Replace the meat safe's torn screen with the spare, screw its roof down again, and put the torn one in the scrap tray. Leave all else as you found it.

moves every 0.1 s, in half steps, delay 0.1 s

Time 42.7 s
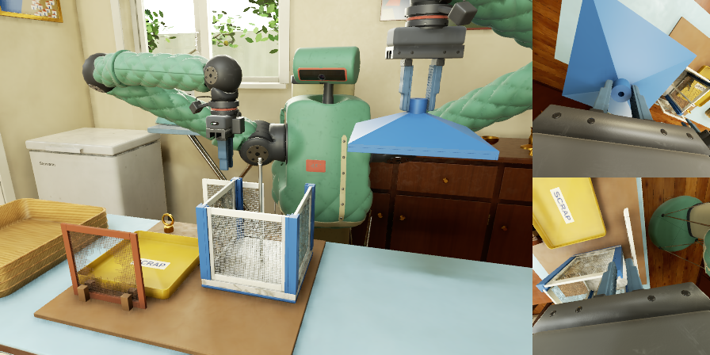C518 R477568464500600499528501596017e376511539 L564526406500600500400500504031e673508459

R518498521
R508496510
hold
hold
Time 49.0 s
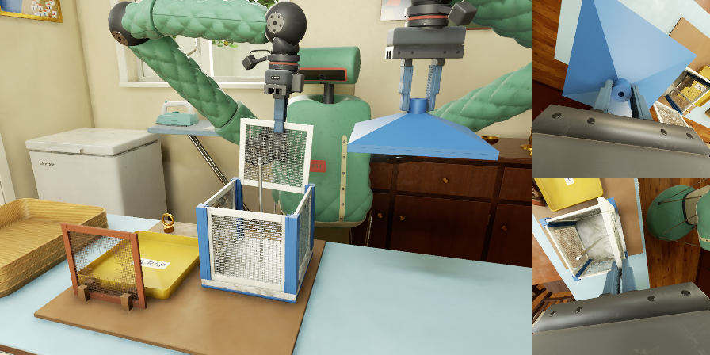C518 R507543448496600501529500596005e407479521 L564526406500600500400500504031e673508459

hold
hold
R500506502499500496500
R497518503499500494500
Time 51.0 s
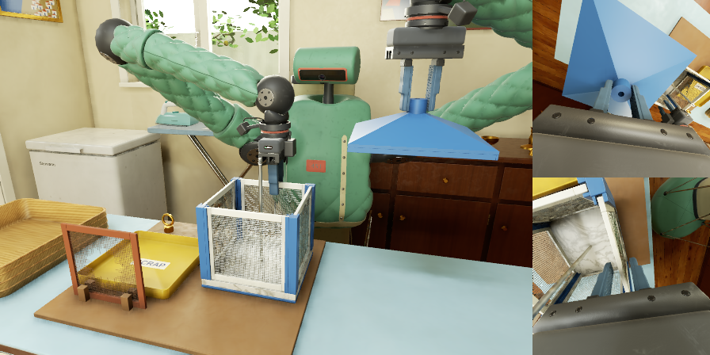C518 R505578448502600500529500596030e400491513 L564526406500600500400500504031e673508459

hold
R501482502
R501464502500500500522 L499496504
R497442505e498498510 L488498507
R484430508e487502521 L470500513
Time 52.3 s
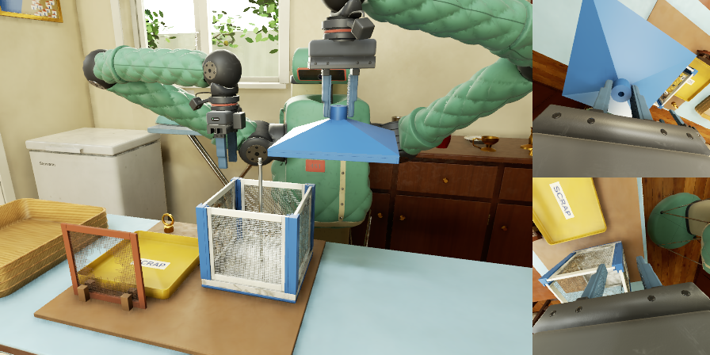C518 R471565462502600500527500596052e372516545 L527531417501600500400501504031e644502451

R406498541500498502500 L404508532e409494484
R406502539501498502500 L406508533e410494489
R411512536501498502500 L417506529e416498490
R415526535 L430504524e426502491
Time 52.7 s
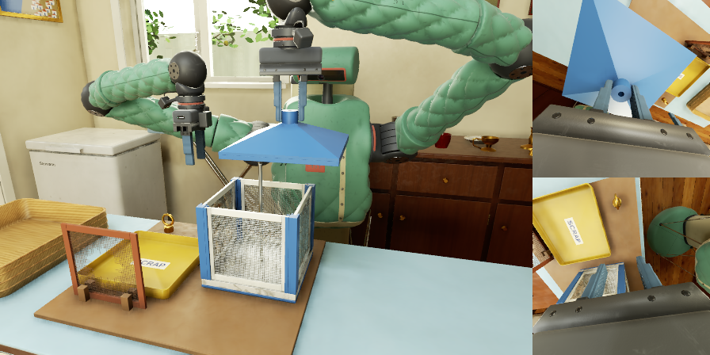C518 R450566470502600500525500597052e361542558 L505533424501600500400501504031e626499449

R424548533 L453502515e444504493
R436566528501498502500 L477500511e466506494
R457580518 L495496505e481506495
R474590512 L501494502e484506496
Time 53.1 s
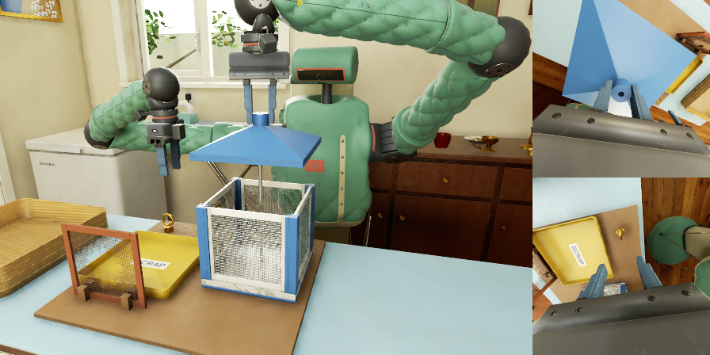C518 R434578476501600500524500597052e357571565 L496535427500600500400500504031e620499449

R487588509500500502500 Le486506497
R497574505
R501548502
R501524502
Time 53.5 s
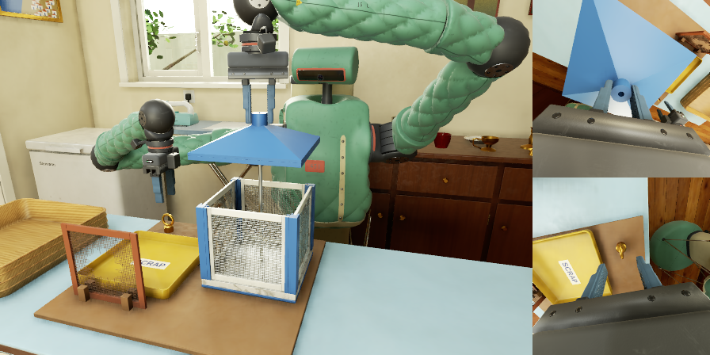C518 R431597477501600500524500597052e358587569 L496534427500600500400500504031e619499449

R501506502
hold
hold
R502512500 L501510502
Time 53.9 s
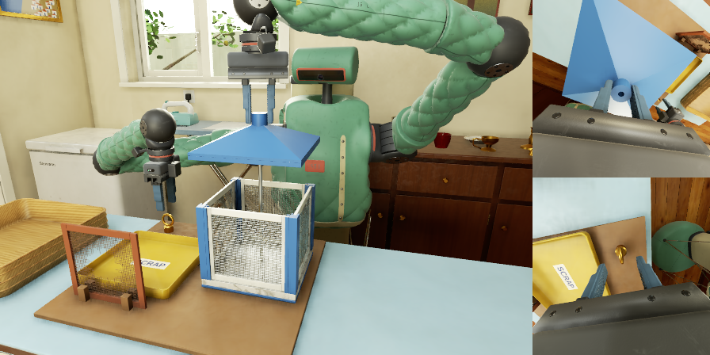C518 R431599477500600500524500597052e358588569 L496534427500600500400500504031e619499449

R502530500500502500500 L503526503
R501548502500506500500 L504544501
R501556502500506500500e505530515 L503558503e496528481
R501542502500504500500 L501558502e494528482
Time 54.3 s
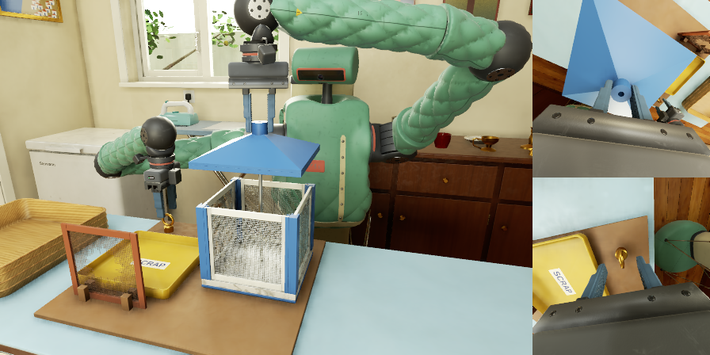C518 R431607477501600500527499596052e358594571 L496542427500600500400500504031e621503446

R503524503500502502460 L503550503e494526484
R503508503498502501460 L503544503e494526484
R503498503500500500460 L503540503e491524486
R501496502500500500464 L501536502e491524487
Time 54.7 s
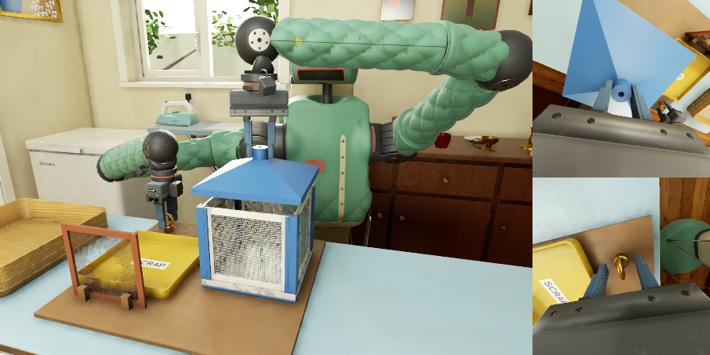C518 R431612477500600500528500596025e359596572 L496554427500600500400500504032e622507444

R502496500500500500500 L501528502e490520489
L503518503e490514491
L503510503
hold
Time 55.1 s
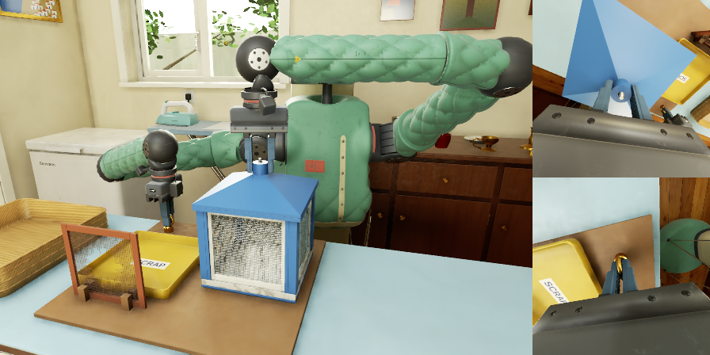C518 R431612477500600500528500596007e359596572 L496560427500600500400500504031e622509443

hold
hold
R501480502 L501500502500500500525
R501458502
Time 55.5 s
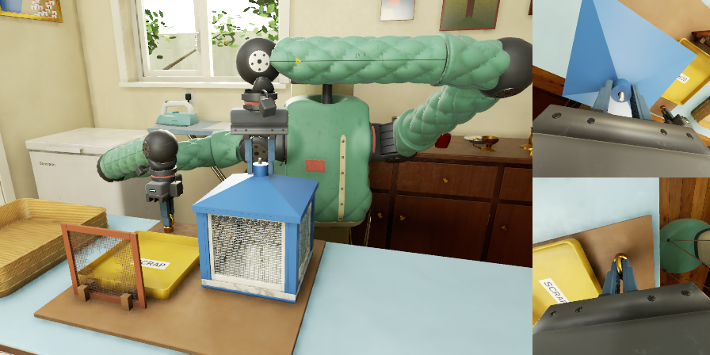C518 R431611477500600500528500596007e359595572 L496561427500600500400500504031e622509443

R502428500500496500500
R502404500500492500500 L502496500
R501392502500490500500 L504480501
R501386502500488500500 L503460503
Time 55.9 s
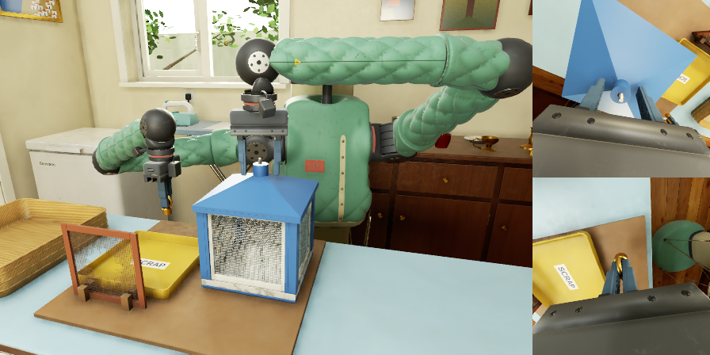C518 R431593477500600500524500597007e357584568 L496560427500600500400500504056e622509443

R501386502500486500500 L508436502
R501386502500488500500 L519424498e497476514
R506388499500488500500 L550438487e528484511
R514390495500486500500 L583464479e559502504
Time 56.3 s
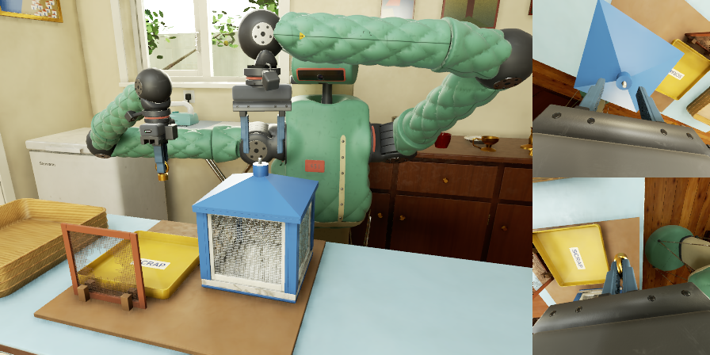C518 R431568477501600500514500599007e357565564 L501546425500600500400500504056e626504446

R527394484500486502500e513392480 L601484473e574514501
R537398474500486502500 L606490470e577518504
R552416463500484500500 L604494471e574520508
R562428455500484500500 L604492471e574520509
